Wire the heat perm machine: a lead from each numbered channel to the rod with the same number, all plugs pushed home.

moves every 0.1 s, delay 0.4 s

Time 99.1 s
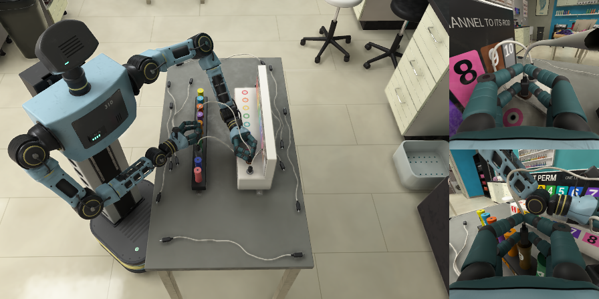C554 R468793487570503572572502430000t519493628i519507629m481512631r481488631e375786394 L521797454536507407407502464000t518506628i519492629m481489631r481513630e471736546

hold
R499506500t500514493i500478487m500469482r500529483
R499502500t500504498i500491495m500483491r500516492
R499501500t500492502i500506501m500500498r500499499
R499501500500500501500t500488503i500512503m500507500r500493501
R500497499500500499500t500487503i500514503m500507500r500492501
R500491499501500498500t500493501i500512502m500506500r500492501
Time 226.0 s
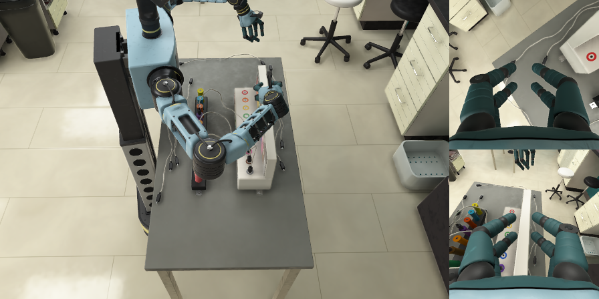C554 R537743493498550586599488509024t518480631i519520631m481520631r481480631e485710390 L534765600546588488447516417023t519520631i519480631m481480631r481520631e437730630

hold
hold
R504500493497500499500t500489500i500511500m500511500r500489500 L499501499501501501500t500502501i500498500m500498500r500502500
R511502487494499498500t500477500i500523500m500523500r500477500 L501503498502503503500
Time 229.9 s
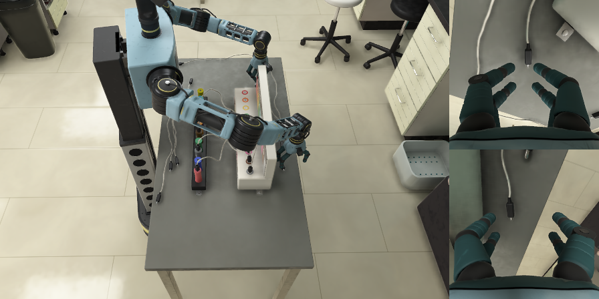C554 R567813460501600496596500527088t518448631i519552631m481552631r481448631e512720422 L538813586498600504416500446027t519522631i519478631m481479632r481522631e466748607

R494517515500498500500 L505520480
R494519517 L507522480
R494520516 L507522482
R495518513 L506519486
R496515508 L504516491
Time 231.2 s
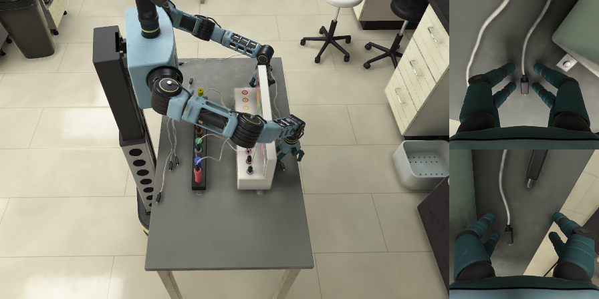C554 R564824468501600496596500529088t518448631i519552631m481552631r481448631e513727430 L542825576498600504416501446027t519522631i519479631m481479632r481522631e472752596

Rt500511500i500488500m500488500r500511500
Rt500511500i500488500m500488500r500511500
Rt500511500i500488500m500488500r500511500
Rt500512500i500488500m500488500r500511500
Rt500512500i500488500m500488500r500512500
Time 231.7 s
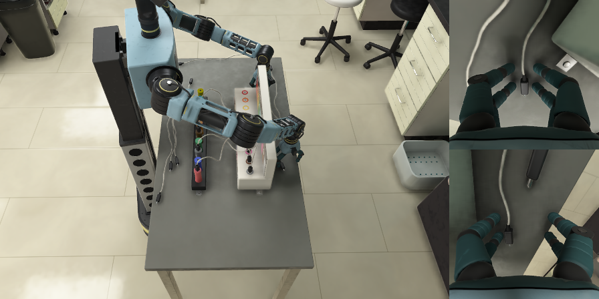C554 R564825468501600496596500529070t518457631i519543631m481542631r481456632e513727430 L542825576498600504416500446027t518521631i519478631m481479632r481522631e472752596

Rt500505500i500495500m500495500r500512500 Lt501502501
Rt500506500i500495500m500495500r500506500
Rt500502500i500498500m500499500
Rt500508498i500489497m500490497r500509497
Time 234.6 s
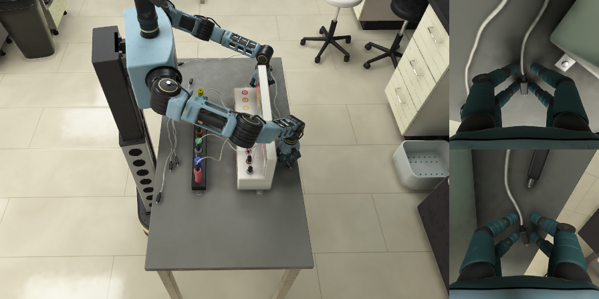C554 R564825468501600496596500529015t518485631i519515631m481516631r481485631e513728430 L541825576498600503416500446016t519516631i519485631m481486632r481515632e472752596

R501493501t500520488i500471480m500465478r500535477e503493501 L501492502t500479487i500533478m500538475r500462475
R502483503t500516492i500478486m500472485r500528484 L503482504t500484491i500526483m500533479r500465479
R504469506t500515492 L507469508i500526483m500533479
R506457509502501499500i500477486 L510459512499499499500t500484491
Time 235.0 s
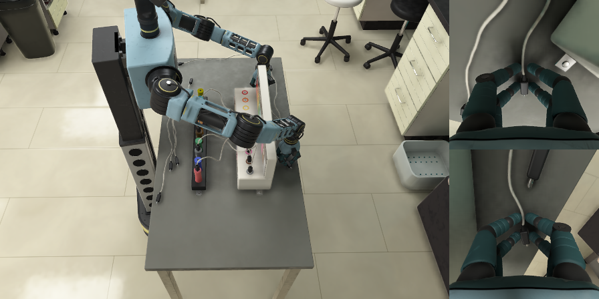C554 R564825468501600496596500529000t518491630i519507629m481514631r481488631e513728431 L541825576498600503416500446005t519511630i519490630m481487631r481514631e472752596

R508446511507504498500 L515452513498498498500i500527483r500464478e509481511
R509440511513506497500m500471484 L518449511497497496500
R507437511518508497500t500516492r500529483e490475469 L517449507496497494500
R504436510522509496500 L515450503495497493500
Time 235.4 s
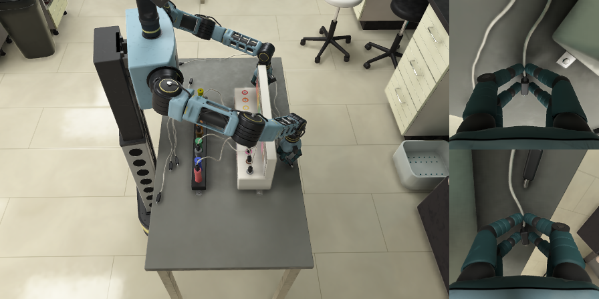C554 R565821469501600496596500529000t519492629i519506629m481514631r481489631e514724430 L543821577498600504416500446000t519508629i519492629m481489631r481514631e472751598

R501437509523509496500 L511452501494497493500
R500438508523510495500 L507454500494497493500
R499440507523510495500r500528484 L504455500494498493500
R497442506524510495500i500478486m500472485 L501457499494498493500
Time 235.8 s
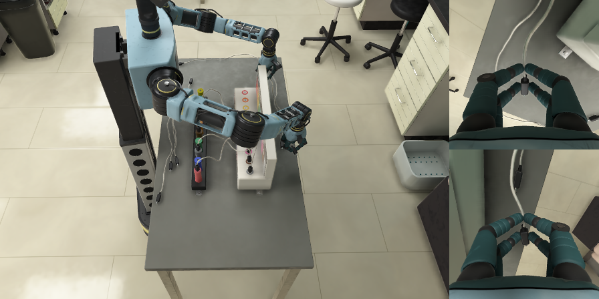C554 R569803473505600508597494523000t519491629i519506629m481513631r481489631e513716422 L549805581502600501417502444000t519508629i519493629m481489631r481513631e474745602

R496444505524510494500 L498459498494498493500
R494447504523510493500t500515492 L496460496494498493500r500465479
R493450503523510493500 L494461496494499493500
R492454502523509493500 L493463494494499493500
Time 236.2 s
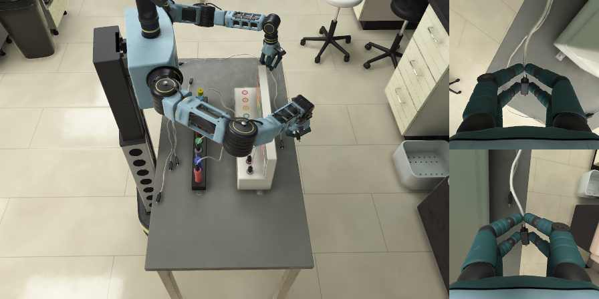C554 R569782476512594532598484510000t519491629i519506629m481513631r481489631e506711410 L552790581510599494419505441000t519508629i519493629m481489631r481513631e473741606

R491459502523509492500 L491465494495499493500
R490463502522510492500 L491467492495499493500
R489467501522510491500 L490469492494499493500
R488472501521510492500 L489472491494500493500
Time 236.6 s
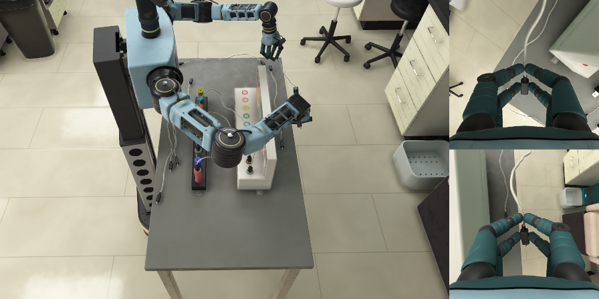C554 R568764478524581553597476493000t519491629i519506629m481514631r481489631e497710399 L552776580518598488421507439000t519508629i519493629m481489631r481514631e471739610

R488477501520509492500 L489477491494500493500i500526483
R488483501517508493500 L490481491495500494500
R490488501514507494500i500477486m500471484 L492486493496500495500
R492491500510505496500 L494490495497500497500
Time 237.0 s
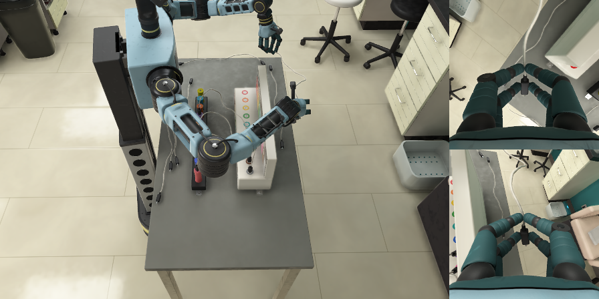C554 R566751479538563568593471476000t519492629i519506629m481514631r481489631e487710392 L550765577526595483423510437000t519508629i519493629m481489631r481514631e467738613

R495495500506503498500t500516492 L496494497498500498500
hold
Lr500464478
R498499501501500500500t500515492 Lt500483491m500534479
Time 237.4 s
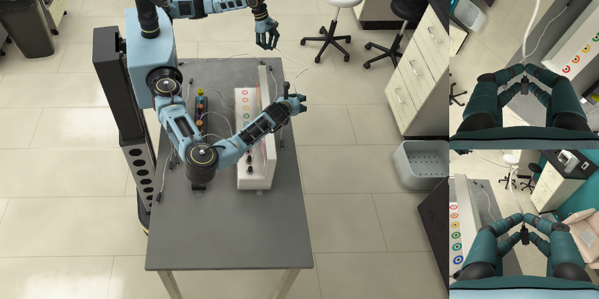C554 R563744479549545574587470461000t519492629i519506629m481513631r481489631e479710387 L547758574533591477423512437000t519508629i519493629m481489631r481514631e464738615

Li500526483
Ri500478486m500472485
hold
Ri500477486m500471484 Lt500484491i500526484m500533479r500465479
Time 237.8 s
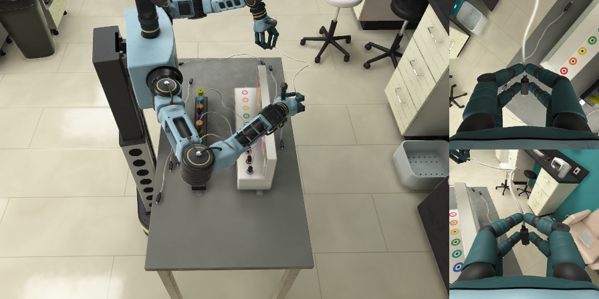C554 R562743479552540575585470457000t519492629i519506629m481513631r481489631e477710386 L546757573535590476424512436000t519508629i519493629m481489631r481513631e464739616

Rr500529483 Li500525484 B499501498
Lm500532480 B497502495
Li500525485r500466480 B496502493
B495503491
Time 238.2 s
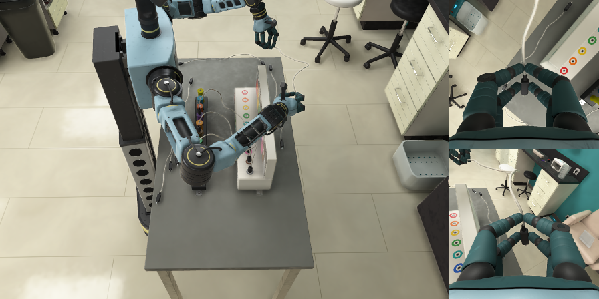C554 R562743479552540576585471457000t519492629i519506629m481514631r481489631e477711386 L546757573535590476424512437000t519508629i519493629m481489631r481514631e463739616

B494504489
B493505488
B492505487
B492505485
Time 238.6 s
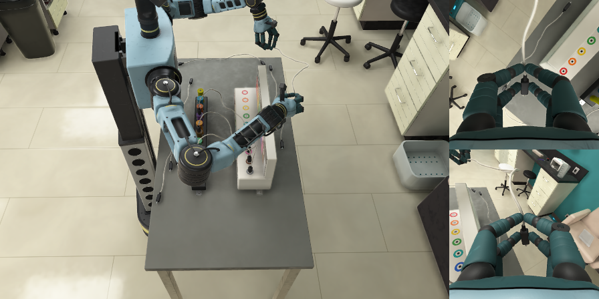C554 R560743478553540575585471456000t519492629i519506629m481513631r481489631e474711386 L546757572534590475423512437000t519508629i519493629m481489631r481514631e464739616

B492505484
Lt500484492 B491505485
Li500524485 B491506485
B491506485
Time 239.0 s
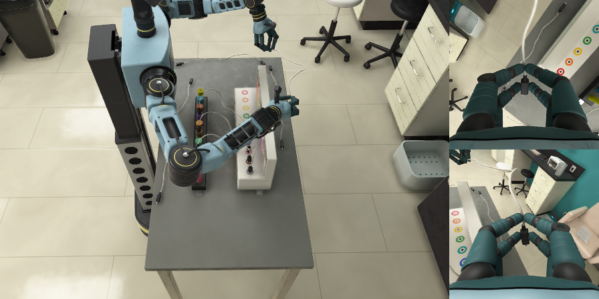C554 R556743474556540573583471453000t519492629i519506629m481513631r481489631e467711386 L545757569534591474421512440000t519508629i519493629m481489631r481514631e464739616

B492505485
Lt500485492m500531481r500466481 B493504487
Rt500515492 Li500523486r500467481 B494504488
B494504490
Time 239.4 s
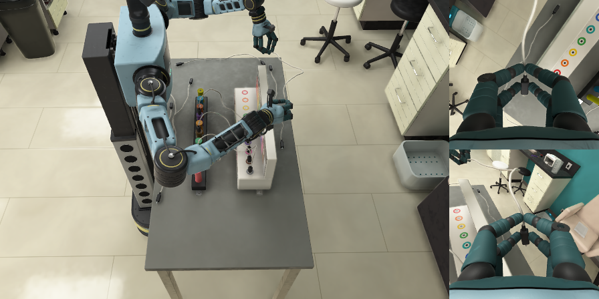C554 R550743470559540570581471449000t519492629i519506629m481513631r481489631e457711385 L544757565532591472418512444000t519508629i519493629m481489631r481514631e465739615

B495503492
B497502494
hold
Rt500516492i500476485 L499500500m500530482 B499501499
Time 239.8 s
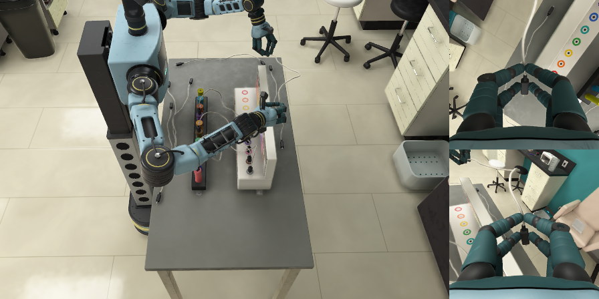C554 R545743466562540568579471446000t519492629i519506629m481513631r481489631e449711385 L543757561531590471416512447000t519508629i519493629m481489631r481514632e467739615

R500500500 Li500522487 B499501498
Lr500467482 B498501496
B497502494
Rt500515492i500477485 B495503492
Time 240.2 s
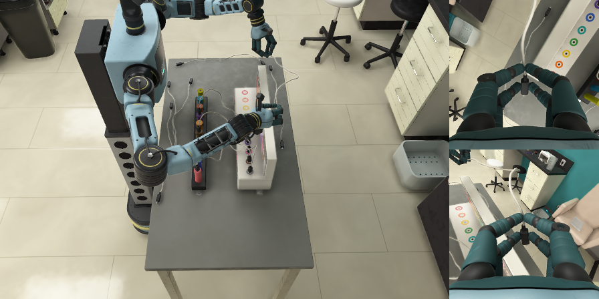C554 R543743464563540567578471444000t519492629i519506629m481513631r481489631e445711385 L542757560531590470415512449000t519508629i519493628m481489631r481514632e467739614

Lt500486492 B494504490
Lr500468481 B493504488
Lt500486493r500468482 B493505487
Li500521488m500529483 B492505486
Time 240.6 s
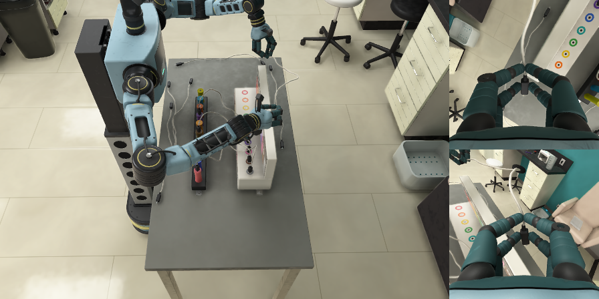C554 R542743463564540566577471443000t519492629i519507629m481513631r481489631e443711385 L542757559530591470414512450000t519508629i519494628m481489631r481514632e467739614

B491505485
Ri500476485 B491505484
B492506484
B492506485
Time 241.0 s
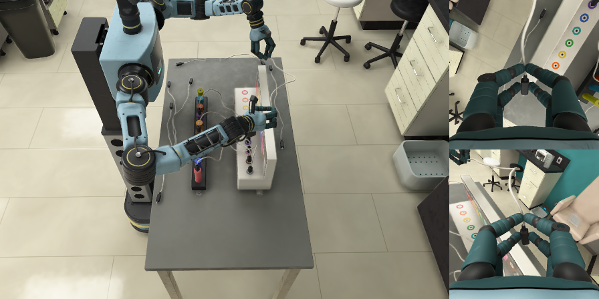C554 R537743461566540564575471441000t519492629i519507629m481513631r481489631e436711386 L540757556529590469413512453000t519509629i519494628m481489631r481514632e468739614

Lr500469482 B492505486
Li500520488 B492504487
B493504488
Lr500469483 B494504490
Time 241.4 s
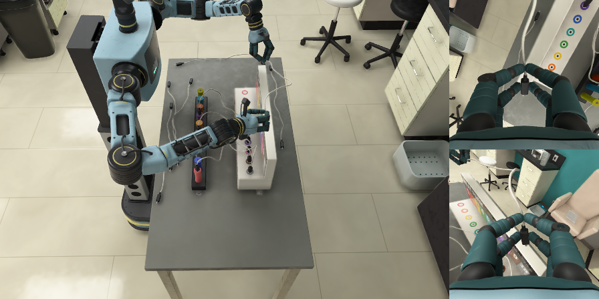C554 R531743457569540561572471437000t519492629i519507629m481513631r481489631e426711387 L538757552528590468411512457000t519509629i519494628m481489631r481514632e469739613

B496503492
B497502494
Lt500487493 B498501496
B498501496
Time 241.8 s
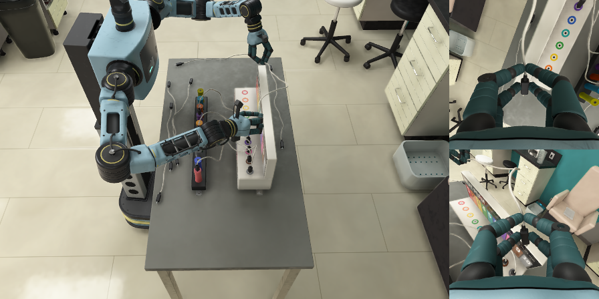C554 R525743454571540558570471434000t519492629i519507629m481513631r481489631e418711389 L537757549527590467409512461000t519509629i519494628m481489631r481514632e469739613

B493505487
B484511471
Lt500486493 B474517454
B469521445
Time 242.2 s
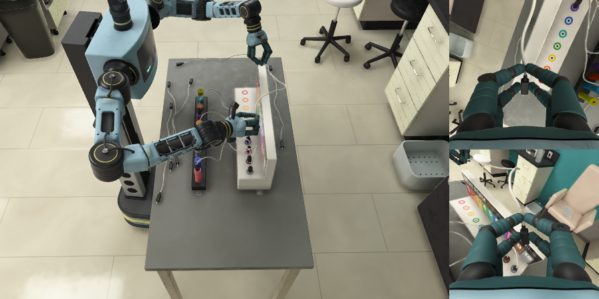C554 R523743453572540556568471433000t519492629i519507629m481513631r481489631e414711389 L536757547526590466408512462000t519509629i519494628m481489631r481514632e470739612

B469521444
B474518452
B482512468
B493505487
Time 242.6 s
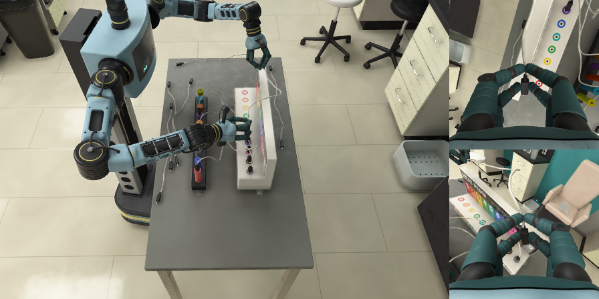C554 R512743447576540551563471428000t519492629i519507629m481513631r481489631e397710393 L533757540523591464405512470000t519509629i519494628m481489631r481514632e471739612

hold
hold
hold
hold
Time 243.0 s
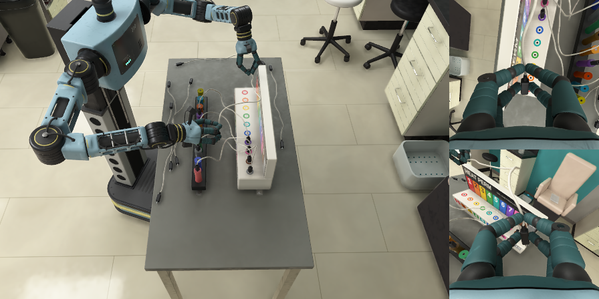C554 R489742442583540539552470420000t519492629i519507629m481513631r481489631e370711403 L523756531518590461402512483000t519508629i519494628m481489631r481514632e474739609

hold
hold
hold
hold
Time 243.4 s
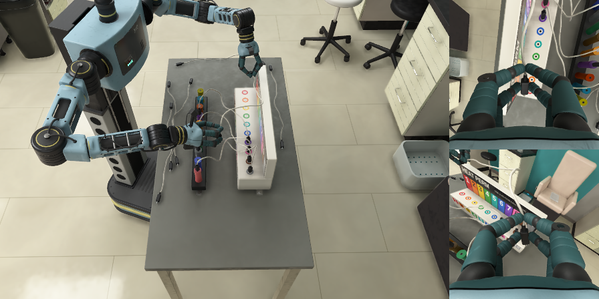C554 R491743441583540539552471420000t519492629i519507629m481513631r481489631e370711404 L525757530517591462402512484000t519508629i519494628m481489631r481514632e474739609

hold
Rt500515492
hold
hold
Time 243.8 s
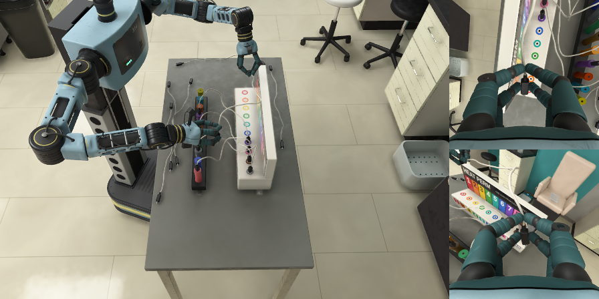C554 R490743441583540539552471420000t519492629i519507629m481513631r481489631e370711404 L524757531518590461402512483000t519508629i519494628m481489631r481514632e474739609

hold
hold
hold
Rm500470483
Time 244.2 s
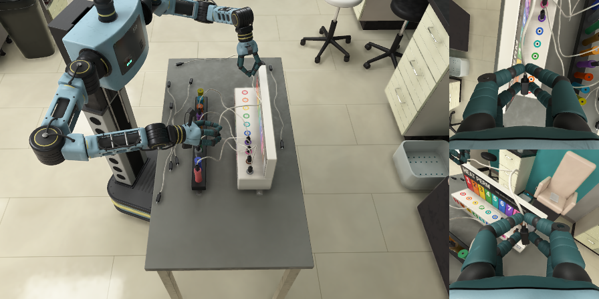C554 R490743441583540539552471420000t519492629i519507629m481513631r481489631e370711404 L524757530518590461402512484000t519508629i519494628m481489631r481514632e474739609

R498499501501501499500 L498498501
R496498502502502497500 L496497500498500499500
R493497503505503495500 L493495499497500499500
R491497505507505492500 L490494499495499498500
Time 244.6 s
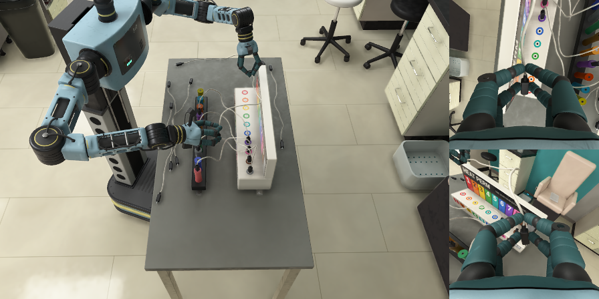C554 R490743441583540539552471420000t519492629i519507629m481513631r481489631e370711404 L524757530518590461402512484000t519508629i519494628m481489631r481514632e474739609

R487498506510507489500 L487493498494499498500
R484501506512510488500 L484493497492499497500m500528484
R480505507514511487500 L482495496491499497500i500520489
R476512508515511486500 L480499495489499496500t500487493
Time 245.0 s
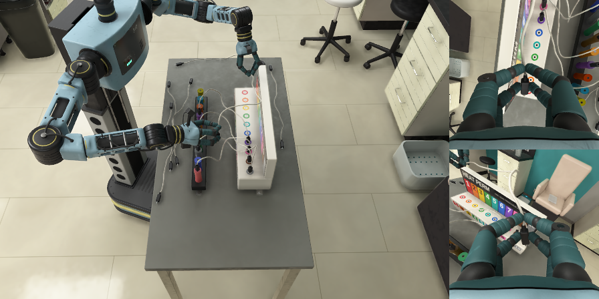C554 R489742442585536538549472418000t519492629i519507629m481513631r481489631e368711404 L523756530519590459402513483000t519508629i519494628m481489631r481514632e473739610

R470519509516511486500 L479503494488499496500
R463528510518511487500 L477509494487499496500
R458535510518511490500 L476514493487498496500
R453541510518511492500 L476519493487498495500
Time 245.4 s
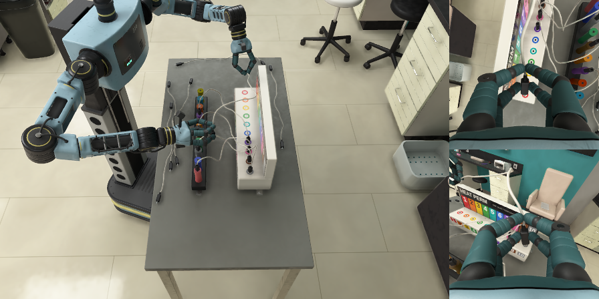C554 R484743443593519532536478409000t519492629i519507629m481513631r481489631e363711405 L518754529522585452403514481000t519508629i519494628m481489631r481514632e471740613

R451544510517510495500 L477522492487498495500
R450547509517509498500 L478526492487498495500
R450548508517508501500 L480530492487497495500i500520488m500529483
R451549508518507504500 L482535493486497495500
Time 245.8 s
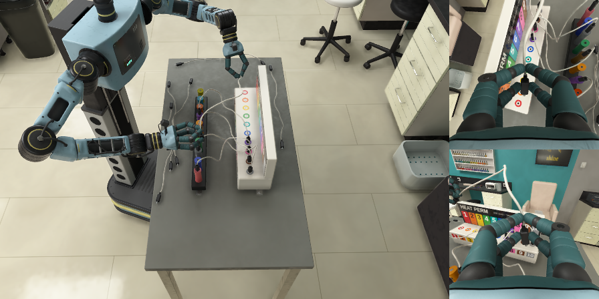C554 R472752446598500522522492403000t519492629i519507629m481513631r481489631e359712406 L511757526527576441404516477000t519509629i519494628m481489631r481514632e464744620

R455546507520506506500 L486539492485495494500
R463539506521506507500 L493541492484493492500
R477531505518505507500 L501540487483492492500
R495522504510504506500 L512538478481492493500
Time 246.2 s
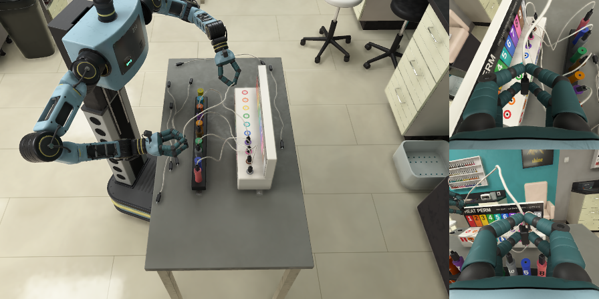C554 R456767448599495511511511401000t519492629i519507629m481513631r481489631e361716406 L504766523533565432406518471000t519508629i519494628m481489631r481514632e454749626

R511517504501503504500 L521535468479494495500
R523513504492502502500r500530482 L527531459478496497500
R531511504487501501500 L529525454477498499500
R536508504485500500500 L528519454477499499500
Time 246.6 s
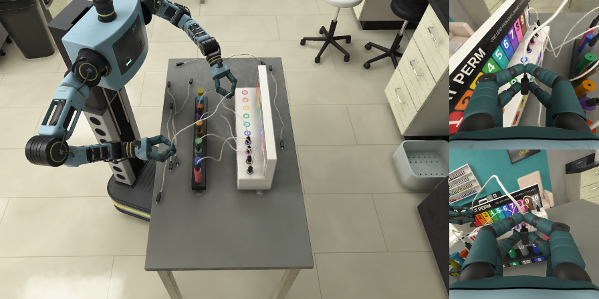C554 R445780450600500504504533406000t519492629i519507629m481513631r481489631e363721406 L503778519543548424410519461000t519508629i519494628m481489631r481514632e441756627

R536506504485500500500 L526513459478500500500r500468482
R534503505487500500500 L523508466481499499500
R529501504489500500500 L519504475485499499500
R523500504492500500500 L514502481489500499500
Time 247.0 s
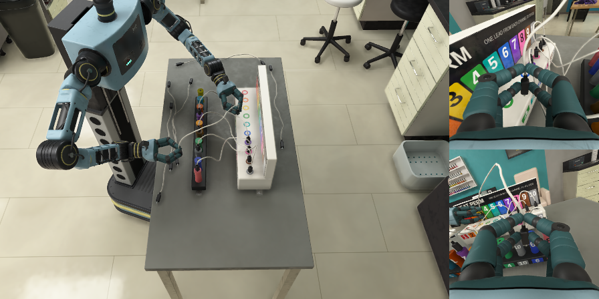C554 R453785451600503502501526403000t519492629i519507629m481513631r481489631e369726406 L511788505547527416412510454000t519508629i519494628m481489631r481514632e441765616

R515500503494500500500 L509500487492500500500
R508500501 L505500493t500486493i500521488
R503501501 Lm500530483
L500500500500500500500
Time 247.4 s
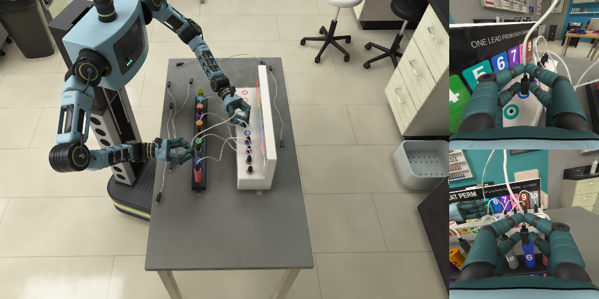C554 R464786452600503501501512401000t519492629i519507629m481513631r481489631e376731407 L518791494548508413412501452000t519508629i519494628m481489631r481514632e454762606

hold
Lt499487493m500529483
Li500520488
Lr500469482
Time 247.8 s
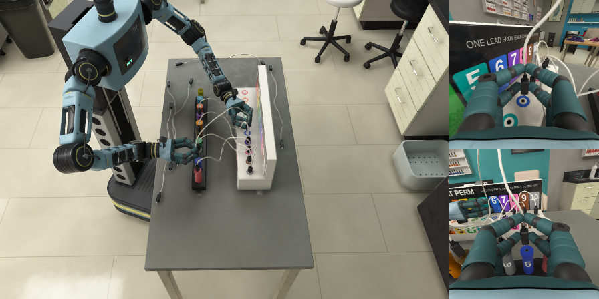C554 R467786452600503501501508400000t519492629i519507629m481513631r481489631e379732407 L520791491548503412412498452000t519508629i519494628m481489631r481514632e458761601

Lr500469483
hold
hold
hold
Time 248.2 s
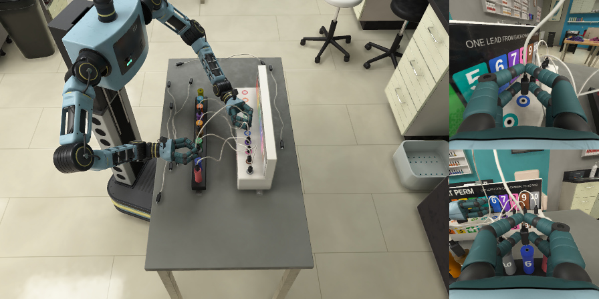C554 R467787452600503501501508400000t519492629i519507629m481513631r481489631e379732407 L520791491548503412412498452000t519508629i519494628m481489631r481514632e459761601

hold
hold
hold
R500502500500500501500 L500502500501500500500
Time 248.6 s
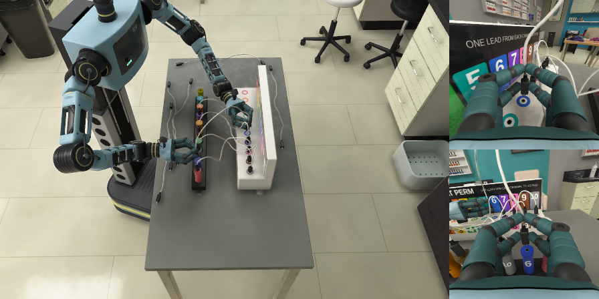C554 R467787452600503501501508400000t519492629i519507629m481513631r481489631e379732407 L520791491548503412412498452000t519508629i519494628m481489631r481514632e459761601

R500504500501499501500 L500504500502500501500
R500507500 L501507500503500501500r500468482
R500508500501499501500 L500508500i500521488
R500509500500500501500 L500508500
R500509501 L499508501
R499509501 L499509501
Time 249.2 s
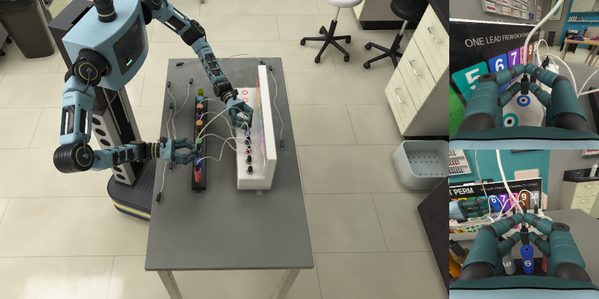C554 R467787452600504501501508400000t519492629i519507629m481513631r481489631e379733407 L520792491548504412412498452000t519508629i519494628m481489631r481514632e459761601

R499510501 L499511501
R500510501500500501500 L500511499501500501500
R501510501500500502500 L501511499
R499508500501500501500 L501511501501499502500
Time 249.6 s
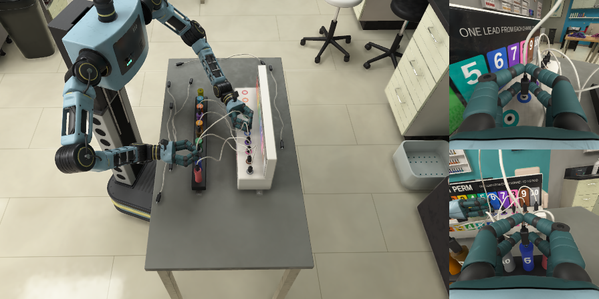C554 R468790452600505502501509400000t519492629i519507629m481513631r481489631e380734408 L521795491548506412412499452000t519508629i519494629m481489631r481514632e459761600

R497506499502500500500 L500508503499499502500
R497506501500500500500 L498507501500500501500
R499506503499500501500 L498507499501500499500
R501506503499500503500 L499506497503500500500
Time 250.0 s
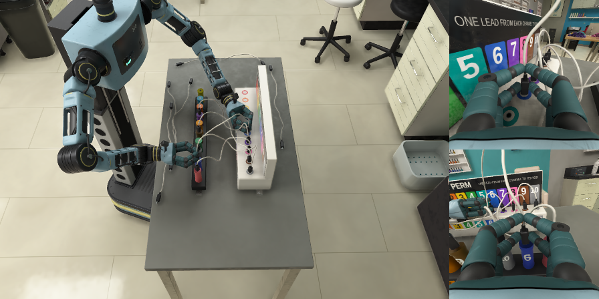C554 R468793452600504502501509400000t519492629i519507629m481514631r481489631e381736409 L521797491548507412412498452000t519508629i519494629m481489631r481514632e460761598

R502505501502500504500 L501506497503500503500
R501505500502499503500r500529483 L501506498502500503500
R499506501501499502500m500470483 L500507500500500502500
R498506501 L499507500500500500500i500520488
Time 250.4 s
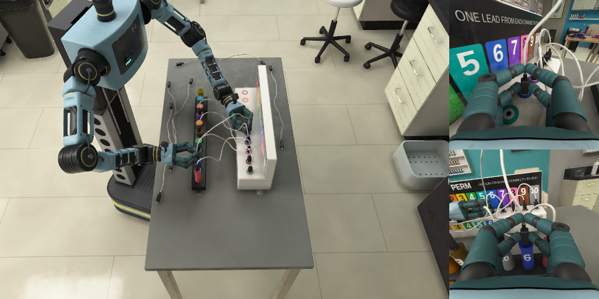C554 R468793452600503501501509400000t519492629i519507629m481514631r481489631e381736409 L521798491548506413412498452000t519508629i519494629m481489631r481514632e460761598

R498506501500500501500
hold
hold
hold
